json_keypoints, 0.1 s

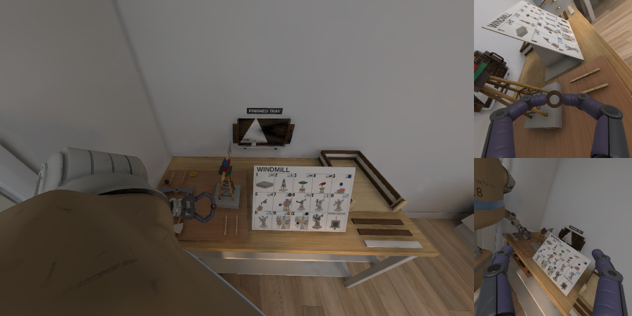R 382 -259 456, 5 100 -7, 96 -3 30, 126, tips 0 -74 146, 0 74 147. L 254 409 119, 85 -33 -42, -53 -58 -62, 19, tips 0 20 130, 0 -16 131. Base. Head 48 41. Camera 71 63 724, 50 56 -66, 74 -67 0
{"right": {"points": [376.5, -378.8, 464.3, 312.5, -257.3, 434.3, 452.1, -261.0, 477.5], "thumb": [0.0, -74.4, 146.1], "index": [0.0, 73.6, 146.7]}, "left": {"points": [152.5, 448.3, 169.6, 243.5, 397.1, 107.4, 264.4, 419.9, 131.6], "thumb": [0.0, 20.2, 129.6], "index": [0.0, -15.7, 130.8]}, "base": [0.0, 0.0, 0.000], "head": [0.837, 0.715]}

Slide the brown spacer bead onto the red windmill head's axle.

{"right": {"points": [376.5, -378.9, 464.2, 312.4, -257.5, 434.3, 452.0, -261.2, 477.4]}, "left": {"points": [162.6, 443.4, 179.1, 263.6, 404.2, 126.0, 274.6, 414.1, 145.2], "thumb": [0.0, 13.8, 126.6], "index": [0.0, -6.4, 126.9]}}
